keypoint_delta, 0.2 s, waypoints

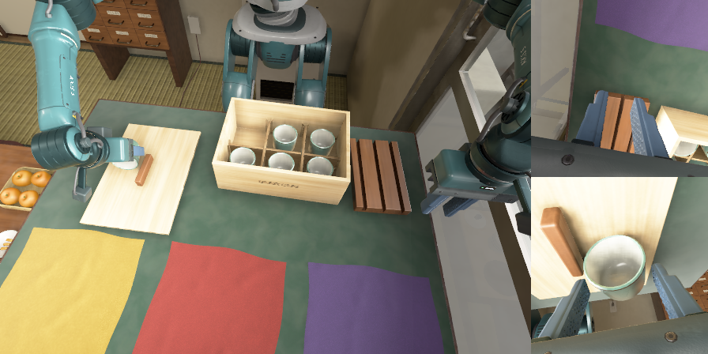R -319 539 394, -2 82 57, -100 0 -3, 68. L 294 419 201, 0 100 0, -99 0 13, 26. Base. Camera 1342, 2 85 52, 100 -2 0

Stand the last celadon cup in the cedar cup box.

R500510507501501498501500501 L500499499 B500499500
